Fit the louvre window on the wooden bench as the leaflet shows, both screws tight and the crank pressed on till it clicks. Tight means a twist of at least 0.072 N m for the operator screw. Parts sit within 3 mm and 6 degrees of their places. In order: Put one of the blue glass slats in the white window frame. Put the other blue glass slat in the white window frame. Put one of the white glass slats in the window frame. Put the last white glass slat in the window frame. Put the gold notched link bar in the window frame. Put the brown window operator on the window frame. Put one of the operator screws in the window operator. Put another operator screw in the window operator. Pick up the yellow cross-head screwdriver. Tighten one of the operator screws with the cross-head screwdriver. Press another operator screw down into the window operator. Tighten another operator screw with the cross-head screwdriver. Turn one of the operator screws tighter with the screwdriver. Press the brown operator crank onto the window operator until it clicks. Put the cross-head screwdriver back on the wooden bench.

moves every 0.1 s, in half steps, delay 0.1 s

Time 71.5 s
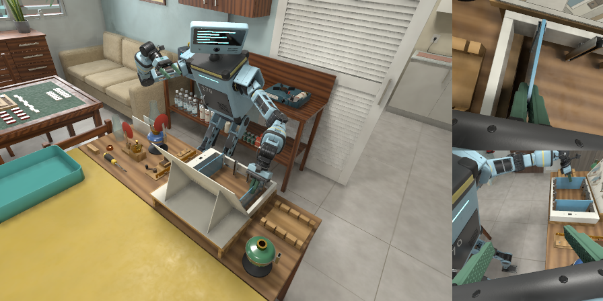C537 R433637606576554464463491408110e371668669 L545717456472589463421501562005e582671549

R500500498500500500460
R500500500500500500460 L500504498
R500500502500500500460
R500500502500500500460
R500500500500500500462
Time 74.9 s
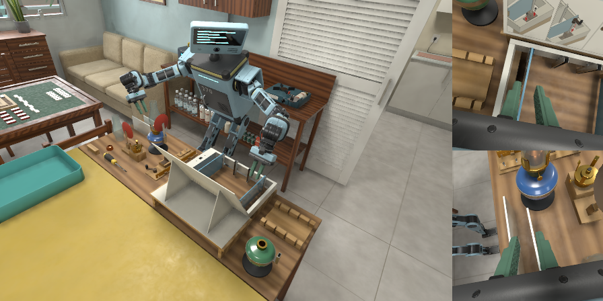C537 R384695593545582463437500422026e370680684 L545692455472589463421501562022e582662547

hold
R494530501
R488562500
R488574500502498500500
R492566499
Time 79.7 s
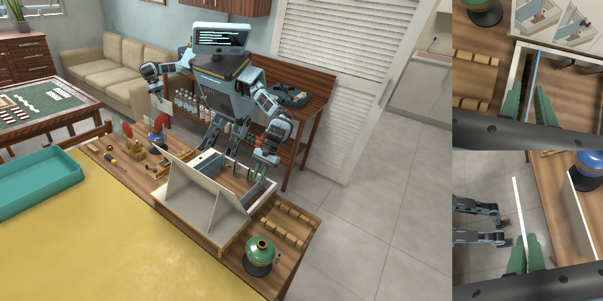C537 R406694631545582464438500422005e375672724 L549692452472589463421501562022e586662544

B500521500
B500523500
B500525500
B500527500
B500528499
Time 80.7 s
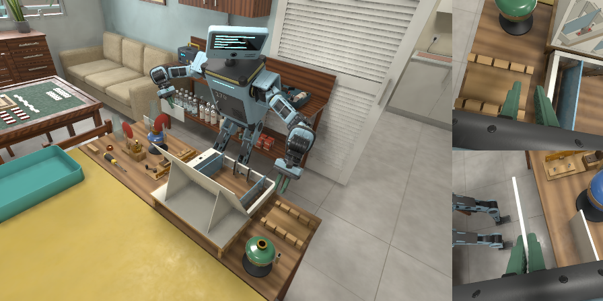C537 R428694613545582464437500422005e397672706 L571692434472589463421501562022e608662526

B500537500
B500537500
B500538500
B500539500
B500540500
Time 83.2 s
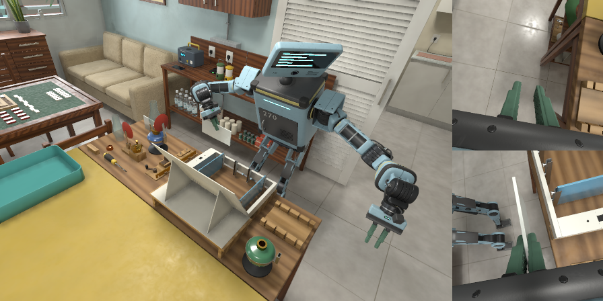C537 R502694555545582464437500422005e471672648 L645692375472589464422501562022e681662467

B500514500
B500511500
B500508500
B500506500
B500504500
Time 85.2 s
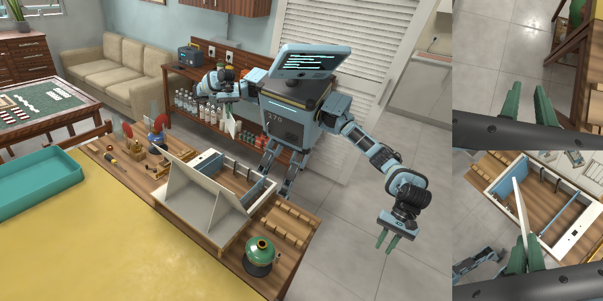C537 R515659529513582445403500477005e471662607 L651692371472589463422501562022e688662462

R497500446500536500500
R496514440500536500500
R493530434500536500500
R489542433498536500500
R487552433498536500500
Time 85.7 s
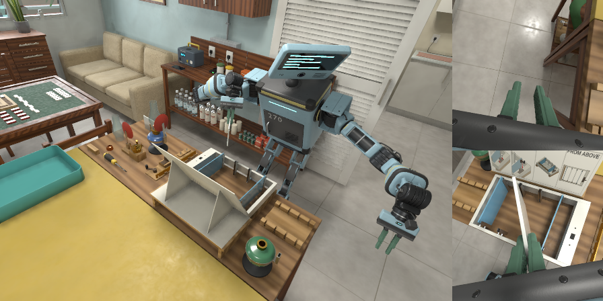C537 R514661513494582444401500511005e474659591 L651692371472589463422501562022e688662462

R485558431500536500500
R484560429500536500500
R486562429500536500500
R487560431500536500500
R487560435500534500500
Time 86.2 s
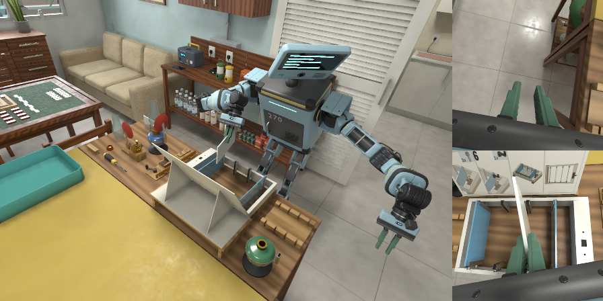C537 R510676494475582449410500544005e481665576 L651692371472589463422501562022e688662462

R491558451500526500500
R496552470500516500500
R498532488
R498512498
hold
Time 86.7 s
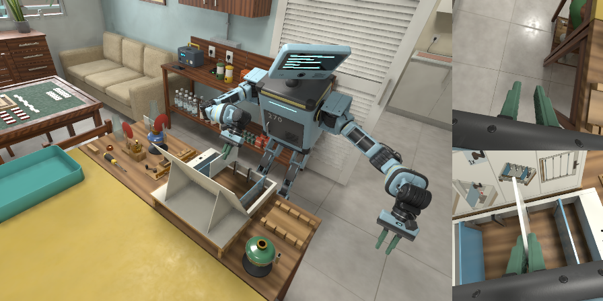C537 R508690483464582455422500562005e487670568 L651692370472589464422501562022e688662462

hold
R502508498
R502518498
R502524498
R502524500
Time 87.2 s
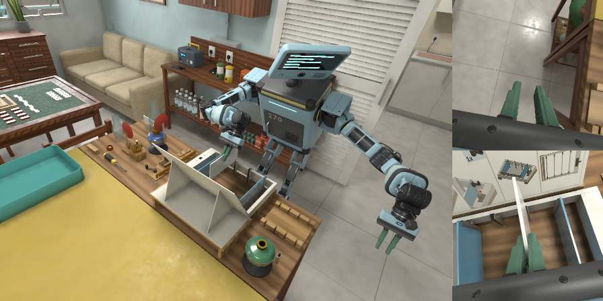C537 R508693482465582455421500562005e488671568 L651692371472589463422501562022e688662462

R502526500
R502526500
R500534500
R500542500
R502552502
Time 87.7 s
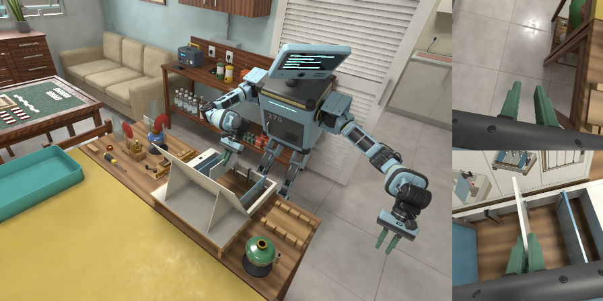C537 R508700482464582455421500562005e488675570 L651692371472589463422501562022e688662462

R502556502
R502556500
R502550500
R502538500
R502522500
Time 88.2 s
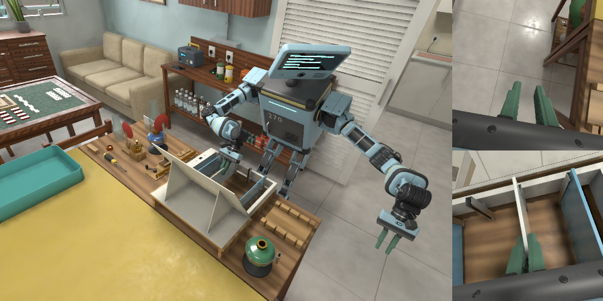C537 R508717482464582456422499562005e490683573 L651692371472589463422501562022e688662462

R502508500
hold
R502510502
hold
R502510500500500500517
hold
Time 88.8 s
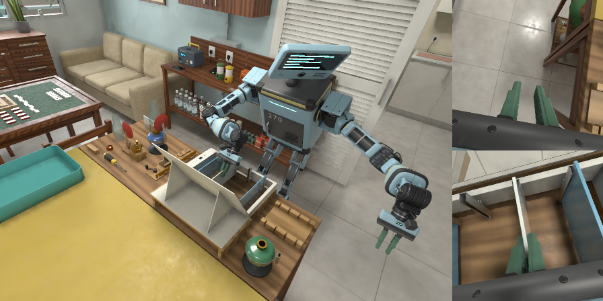C537 R508717482464582455422500562005e490684573 L651692371472589463422501562022e688662462

hold
hold
R500494502
R500464502
R497432505e489462491
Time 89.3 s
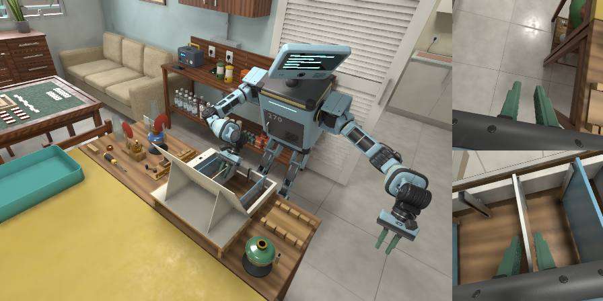C537 R508716482464582455422500562022e490683572 L651692371472589463422501562022e688662462

R489430524500506500500
R480448547502512498500
R470468573502520498500e465478541
R460480590500524498500e457472558
R457488601502526498500e455468571
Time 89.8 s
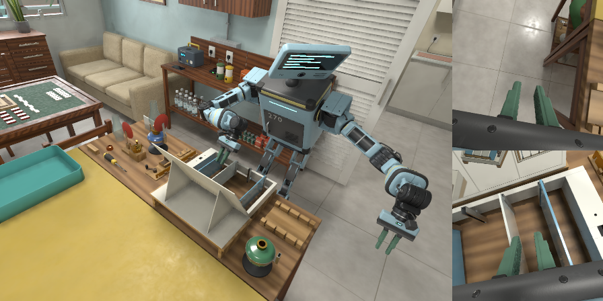C537 R503703494460582459429500570022e484676577 L651692371472589464422501562022e688662462

R459488600502526498500e459466572
R459488600502526498500e466476575
R459488600502526498500e470474579
R459486600502526498500e473464584
R459488600501526496500e482470587
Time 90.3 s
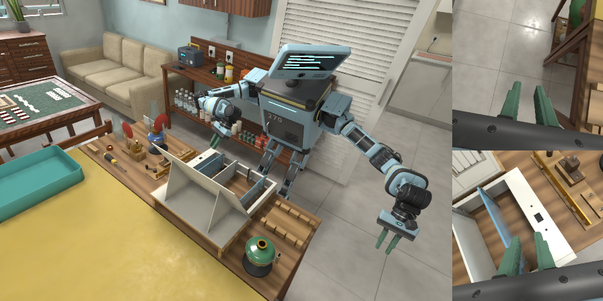C537 R492699522454583469447502585022e474669597 L651692371472589464422501562022e688663462

R457490599501526496500e488480590
R454490595502526498500
R448490592502526498500
R443492584502526498500
R436496579502528498500
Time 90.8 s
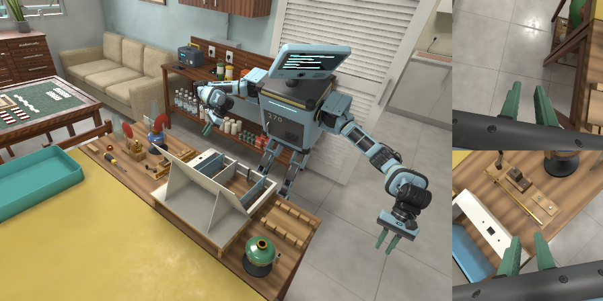C537 R480696548450585482469503595022e471662622 L651692371472589464422501562022e688662462

R431496574502528498500
R425496571502528498500
R420498565502528498500
R416500562500530498500
R411500560500530498500
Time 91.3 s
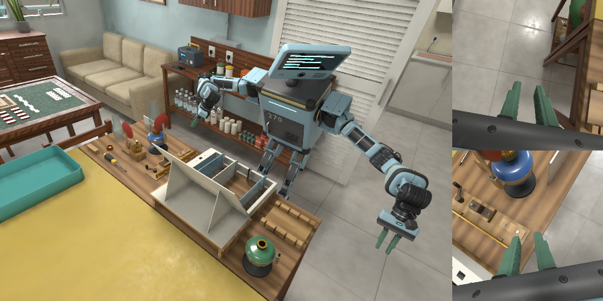C537 R460696567449586496496502600022e475657644 L651692371472589463422501562022e688662462

R411500558502530498500
R413500558502530498500
R413500558500528498500
R413500558500528498500
R411500558500530498500
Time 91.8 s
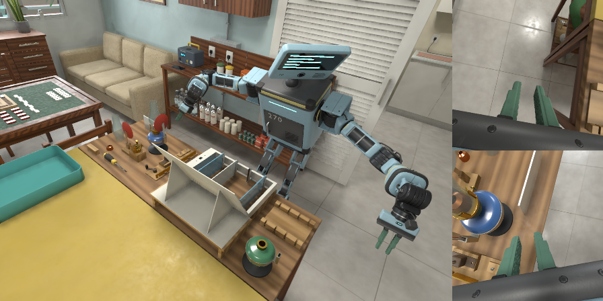C537 R436696584452587510523502597022e479654653 L651692371472589463422501562022e688662462

R413500558500530498500
R413500558502528498500e495498491
R413500558502528498500e492500483
R414500554500528500500e489500477
R414500548500528500500e483506462
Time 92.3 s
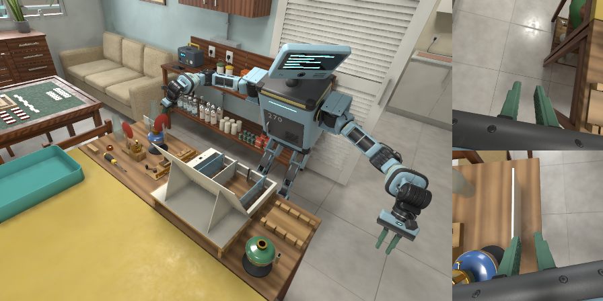C537 R412696601460589522549501587022e478654652 L651692371472589463422501562022e688662462

R412498518500524500500
R417500487502516500500
R449500479
R482498488500502502500
hold
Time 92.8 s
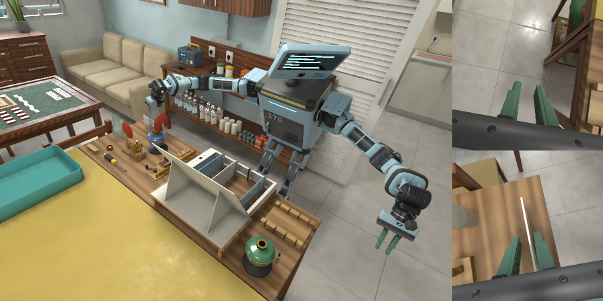C537 R394696603465589529562499578022e473656636 L651692370472589464422501562022e688662462

hold
hold
hold
R499500496
R499500496
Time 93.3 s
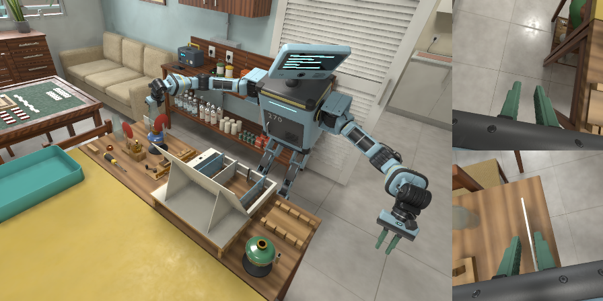C537 R394696603464589528562500578022e473656636 L651692370472589464422501562022e688662462

hold
hold
R500532500500500500504
R500564500
R500574500502502500500
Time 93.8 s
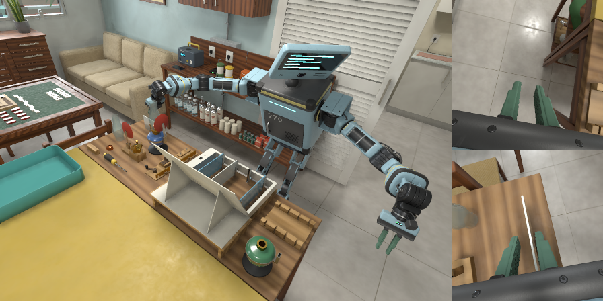C537 R394703603464589528562500578026e473658635 L651692371472589463422501562022e688662462

R500564498
R500556500
R500550502
R502546500
R502542498
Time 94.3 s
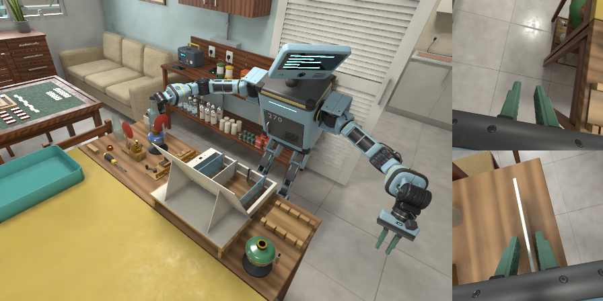C537 R393716603465589530563499577026e473662634 L651692371472589463422501562022e688662462

R500526500
hold
hold
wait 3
R500498502
hold
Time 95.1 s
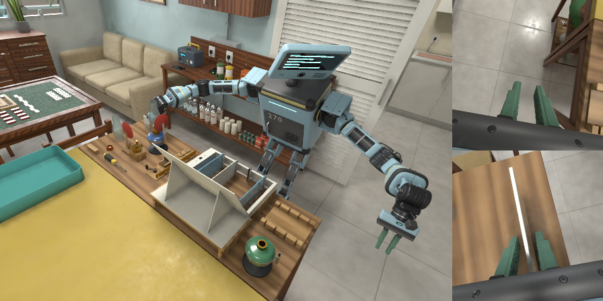C537 R393721603464589529563500578026e473664634 L651692371472589463422501562022e688662462

hold
hold
R500500500500500500474
hold
hold
hold
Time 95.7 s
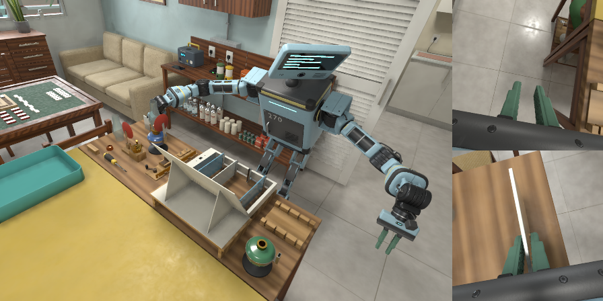C537 R393721603464589529563500578005e473664634 L651692371472589463422501562022e688662462

hold
hold
R500484502
R500458502
R506430501500498500500
R516416500
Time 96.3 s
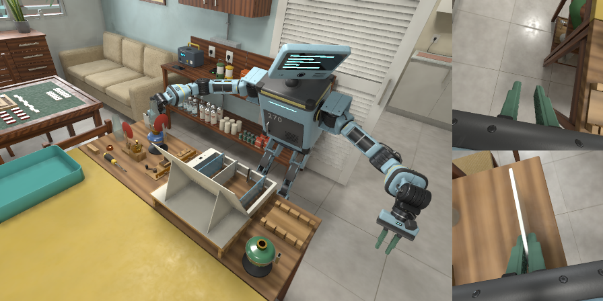C537 R394715603465589529563499578005e473663635 L651692371472589463422501562022e688662462

R524410501500496500500
R532406500500494500500
R529424502500494500500
R514462502
R504492499
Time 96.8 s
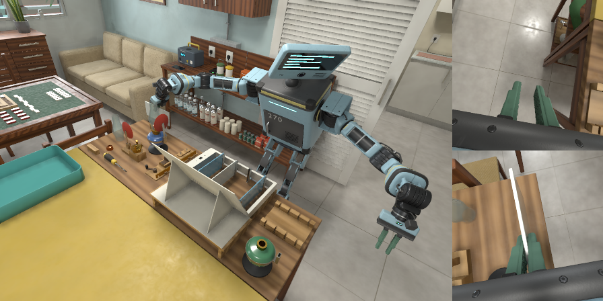C537 R400693603463589527559500580005e474656642 L651692371472589463422501562022e688662462

R500500498
hold
hold
R522466495500496500500
R545438488500490500500
